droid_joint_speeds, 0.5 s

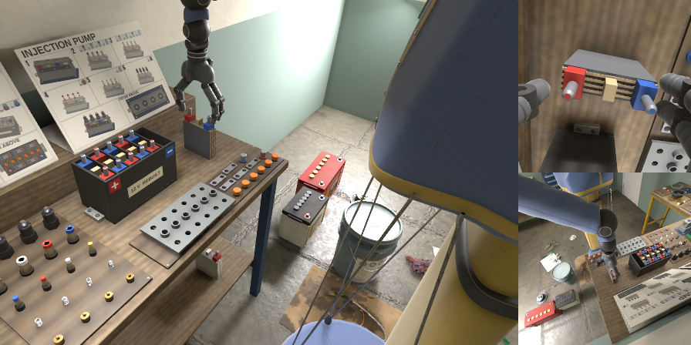R joints 95 37 -120 101 -62 -1 -25, 749 -215 979, -1 0 -100, -100 3 1, 110, tips 0 -67 176, 15 65 178, -15 66 178. Torso joints 915. Base. Camera 167 704 1565, 28 -74 -61, -91 -41 9

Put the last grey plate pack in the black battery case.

[0.00, 0.01, 0.00, 0.03, 0.00, -0.01, 0.01, 0.28, 0.000, 0.000, 0.000, 0.000, 0.000, 0.000, 0.000, 0.000, 0.000, 0.000, 0.000, 0.000, 0.000]
